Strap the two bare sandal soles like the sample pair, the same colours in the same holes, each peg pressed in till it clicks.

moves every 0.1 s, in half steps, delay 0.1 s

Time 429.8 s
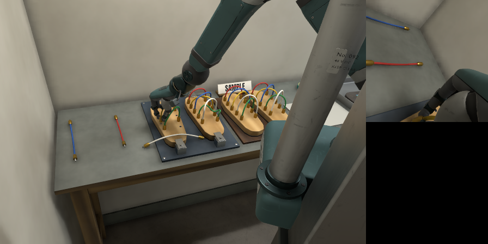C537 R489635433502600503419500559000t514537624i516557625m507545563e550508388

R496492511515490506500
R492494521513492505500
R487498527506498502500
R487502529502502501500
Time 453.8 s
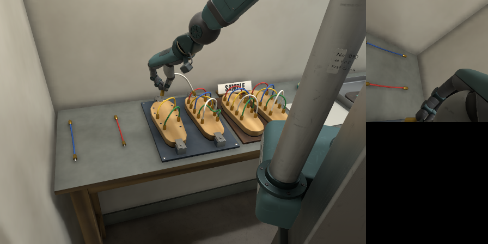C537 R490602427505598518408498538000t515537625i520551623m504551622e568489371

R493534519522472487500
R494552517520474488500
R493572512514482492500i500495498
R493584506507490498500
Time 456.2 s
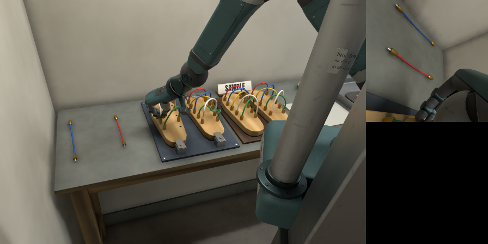C537 R488633433508594532403501522000t515537625i520550623m504551623e550507386

R506506496481524505500t502508498i501499499
R503504499483524506500t503508498
R502504501484522507500t503508498i500497499
R502504501484522507500t503508498i499495498
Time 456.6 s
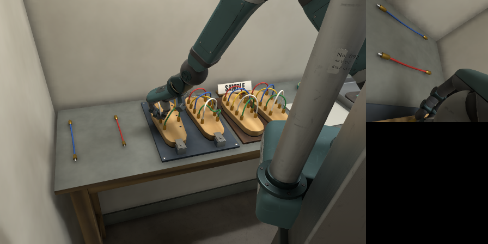C537 R488633432508598518408500538000t515540624i522552624m504552623e550507386

R504504501486522508500
R504504501486522508500t504507498
R504502501486522508500
R503502503486522508500
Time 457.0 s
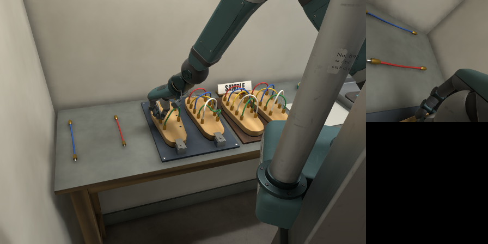C537 R489633432504600508414499552000t515541624i521552624m504551623e551507387

R503502503492514505500
R502502501t505506498
hold
Rt505505498
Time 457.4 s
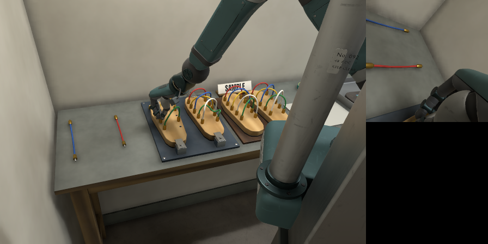C537 R489633432501600503419499559000t515541624i521552624m504551622e551507387

hold
R503506499t503503499
R503508497t500501500
R505512498t499500500i499497499
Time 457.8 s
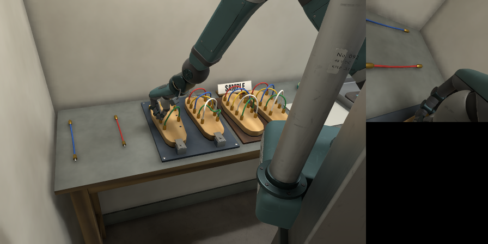C537 R489633432501600503419499559000t518542624i521552624m504550622e551507387

R505514498t498500500
R504512500i500497499
Ri500498499m500502502
Rt498502500m500504503
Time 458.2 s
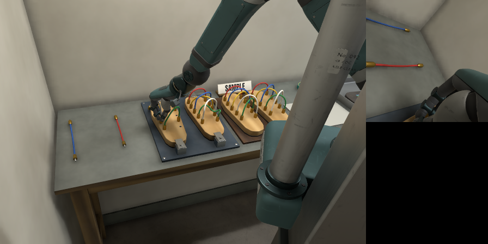C537 R489634432501600503419499559000t518541624i521552624m504549621e551507387

Rt497502500m500505503
Rt496502499
Rt496502499m500503502
R500510500
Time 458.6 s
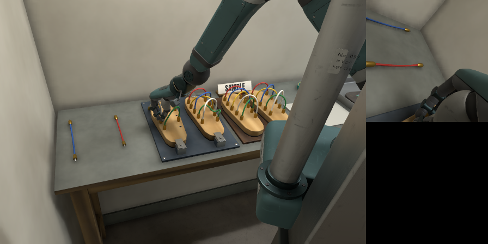C537 R489634432501600503419499559000t517541624i521553624m504550621e551507387

R501514498
R501518498
R503522499
R503524499t496500500m500502502
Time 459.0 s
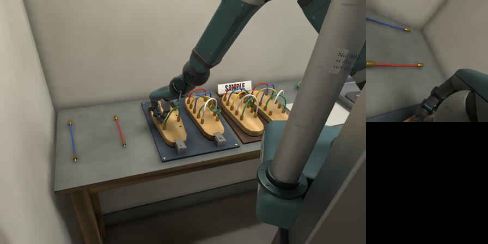C537 R489635432501600503419499559000t517541624i521554624m504550621e550508388

Rm500501501
Ri500498499
hold
Rt496502499m500502502
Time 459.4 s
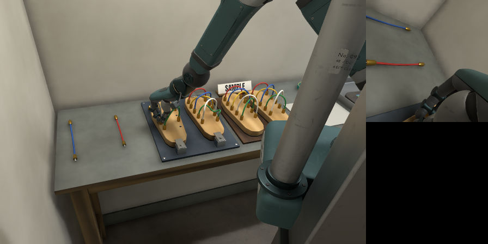C537 R489636432501600503419499559000t517539624i521553624m504549621e550508388

R503512499t498500500i500505502m500503505
R503506499
R500498500m500502504
R498496499m500498502
R498492499
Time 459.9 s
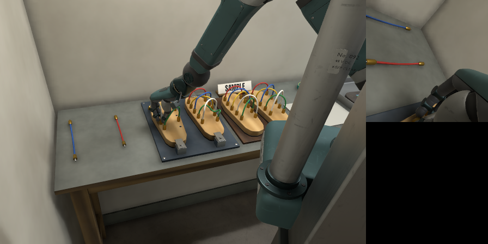C537 R489636432502600503419500559000t515539625i522558626m504549624e550508388

R498490499t500505499i499497499m500501500
R500492500t501506498i499496499m500501499
Ri500496499
hold
